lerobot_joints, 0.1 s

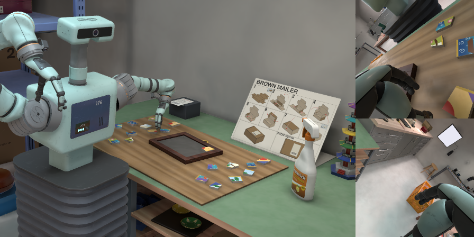R joints 33 134 0 97 155 -91 42, 362 -392 506, 0 0 -100, 100 0 0, 81, tips 13 -10 103, 18 89 104, 3 90 105. L joints -60 52 52 60 160 -135 -88, -109 644 62, 1 -1 -100, -44 90 -1, 42, tips 13 -12 104, 17 -66 105, 4 -66 105. Torso joints 284. Base. Camera 1323 -1141 874, -56 76 -32, 79 61 5
{"right_j1.pos": 33.3, "right_j2.pos": 134.1, "right_j3.pos": 0.3, "right_j4.pos": 97.2, "right_j5.pos": 155.3, "right_j6.pos": -90.6, "right_j7.pos": 42.2, "right_grip.pos": 100, "right_thumb_x.pos": 12.6, "right_thumb_y.pos": -10.4, "right_thumb_z.pos": 103.3, "right_index_x.pos": 17.8, "right_index_y.pos": 89.0, "right_index_z.pos": 104.3, "right_middle_x.pos": 3.4, "right_middle_y.pos": 89.6, "right_middle_z.pos": 105.3, "left_j1.pos": -59.5, "left_j2.pos": 52.0, "left_j3.pos": 52.5, "left_j4.pos": 60.1, "left_j5.pos": 160.5, "left_j6.pos": -135.5, "left_j7.pos": -88.4, "left_grip.pos": 52, "left_thumb_x.pos": 12.9, "left_thumb_y.pos": -11.9, "left_thumb_z.pos": 104.4, "left_index_x.pos": 17.5, "left_index_y.pos": -66.3, "left_index_z.pos": 105.4, "left_middle_x.pos": 3.7, "left_middle_y.pos": -66.4, "left_middle_z.pos": 105.2, "t1.pos": 284.1, "forward.pos": 0.0, "left.pos": 0.0, "turn_left.pos": 0.0}

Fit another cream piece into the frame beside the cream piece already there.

{"right_j1.pos": 33.3, "right_j2.pos": 133.9, "right_j3.pos": 0.1, "right_j4.pos": 97.6, "right_j5.pos": 154.9, "right_j6.pos": -90.3, "right_j7.pos": 42.3, "right_grip.pos": 100, "right_thumb_x.pos": 12.6, "right_thumb_y.pos": -10.3, "right_thumb_z.pos": 103.3, "right_index_x.pos": 17.8, "right_index_y.pos": 89.0, "right_index_z.pos": 104.3, "right_middle_x.pos": 3.4, "right_middle_y.pos": 89.6, "right_middle_z.pos": 105.3, "left_j1.pos": -58.0, "left_j2.pos": 48.7, "left_j3.pos": 56.4, "left_j4.pos": 55.7, "left_j5.pos": 158.1, "left_j6.pos": -136.3, "left_j7.pos": -85.0, "left_grip.pos": 53, "left_thumb_x.pos": 13.0, "left_thumb_y.pos": -11.3, "left_thumb_z.pos": 104.4, "left_index_x.pos": 17.5, "left_index_y.pos": -66.5, "left_index_z.pos": 105.4, "left_middle_x.pos": 3.6, "left_middle_y.pos": -66.6, "left_middle_z.pos": 105.2, "t1.pos": 286.0, "forward.pos": 0.1, "left.pos": 0.0, "turn_left.pos": 0.0}
